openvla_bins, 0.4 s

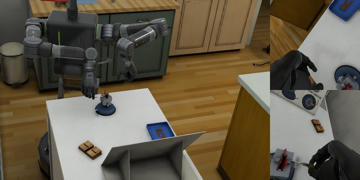R -231 31 2070, -4 82 57, -1 57 -82, 2, tips 17 37 124, 22 58 127, 4 50 124, -13 48 122, -27 49 109. L -69 -53 2077, -56 63 54, -82 -33 -46, 18, tips 15 -24 124, 15 -70 126, 7 -44 74, -10 -40 66, -21 -39 59. Base. Camera 1339, 8 -81 -57

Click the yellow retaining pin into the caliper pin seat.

131 128 129 128 128 128 0 128 127 129 128 128 128 128 128 128 128 128 128 128 128 128 128 128 128 128 128 128 48 128 128 128 128 128 128 128 128 128 128 128 128 128 128 128 128 128 128
